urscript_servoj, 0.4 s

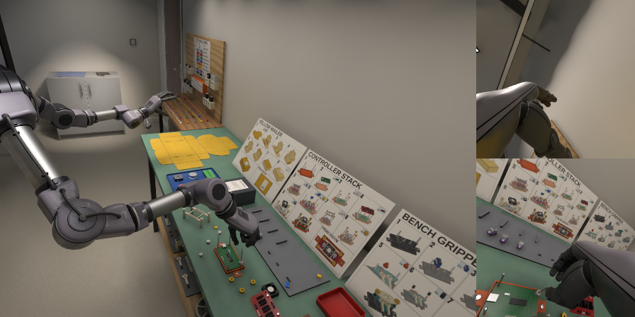R joints 1 48 86 22 -61 46, 464 -629 108, -1 0 -100, 74 -67 -1, 19, tips 15 30 124, 22 64 126, 5 64 125, -11 40 66, -27 38 59. L joints 43 8 44 159 -29 -167, 817 217 288, 97 4 -23, -23 26 -94, 96, tips 15 12 123, 26 -105 124, 5 -106 125, -16 -106 122, -40 -102 103. Torso joints 538. Base. Camera -76 -1029 727, 69 57 -44, 66 -75 7
servoj([0.0117, 0.8302, 1.5027, 0.3851, -1.0613, 0.8070]) # right
rq_move(203) # right
set_thumb([0.015, 0.030, 0.124]) # right
set_index([0.022, 0.064, 0.126]) # right
set_middle([0.005, 0.064, 0.125]) # right
set_ring([-0.011, 0.040, 0.066]) # right
set_little([-0.027, 0.038, 0.059]) # right
servoj([0.7521, 0.1442, 0.7651, 2.7688, -0.5019, -2.9071]) # left
rq_move(0) # left
set_thumb([0.015, 0.012, 0.123]) # left
set_index([0.026, -0.105, 0.124]) # left
set_middle([0.005, -0.106, 0.125]) # left
set_ring([-0.016, -0.106, 0.122]) # left
set_little([-0.040, -0.102, 0.103]) # left
set_torso([0.538])
set_base([0.000, 0.000, 0.0000])

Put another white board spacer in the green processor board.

servoj([0.0450, 0.7333, 1.6021, 0.4146, -1.0753, 0.5577]) # right
rq_move(204) # right
servoj([0.7521, 0.1439, 0.7651, 2.7698, -0.5017, -2.9083]) # left
set_base([0.000, 0.000, -0.0002])
